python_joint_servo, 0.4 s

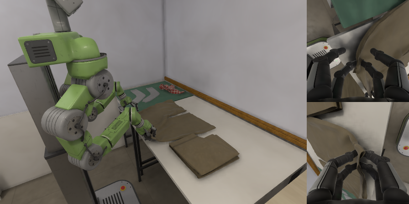R joints -36 -60 58 100 11 -81 -120, 366 -52 40, 52 13 -84, -85 3 -52, 0, tips 19 -5 145, 18 10 146, -18 11 145, -18 -5 143. L joints 35 -39 44 104 161 123 -92, 368 279 42, 36 -24 -90, 86 -29 42, 59, tips 18 37 146, 18 -37 147, -18 -3 146, -18 11 148. Torso joints 711. Base. Camera 27 -805 684, 39 81 -44, 89 -46 -6
right.servo_j([-0.627, -1.044, 1.018, 1.740, 0.184, -1.407, -2.093])
right.gripper.move(0.000)
right.move_thumb(0.019, -0.005, 0.145)
right.move_index(0.018, 0.010, 0.146)
right.move_middle(-0.018, 0.011, 0.145)
right.move_ring(-0.018, -0.005, 0.143)
left.servo_j([0.617, -0.685, 0.776, 1.815, 2.816, 2.142, -1.604])
left.gripper.move(0.059)
left.move_thumb(0.018, 0.037, 0.146)
left.move_index(0.018, -0.037, 0.147)
left.move_middle(-0.018, -0.003, 0.146)
left.move_ring(-0.018, 0.011, 0.148)
torso.move(0.711)
base.move(0.000, 0.000, 0.000)

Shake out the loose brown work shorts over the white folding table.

right.servo_j([-0.632, -1.046, 1.007, 1.761, 0.187, -1.420, -2.085])
right.gripper.move(0.004)
right.move_thumb(0.019, -0.019, 0.145)
right.move_index(0.018, 0.016, 0.144)
right.move_middle(-0.018, 0.017, 0.143)
right.move_ring(-0.018, -0.016, 0.144)
left.servo_j([0.623, -0.701, 0.793, 1.819, 2.810, 2.152, -1.613])
left.gripper.move(0.061)
left.move_thumb(0.018, 0.039, 0.147)
left.move_index(0.018, -0.039, 0.147)
left.move_middle(-0.018, -0.054, 0.142)
left.move_ring(-0.018, 0.050, 0.142)
torso.move(0.710)
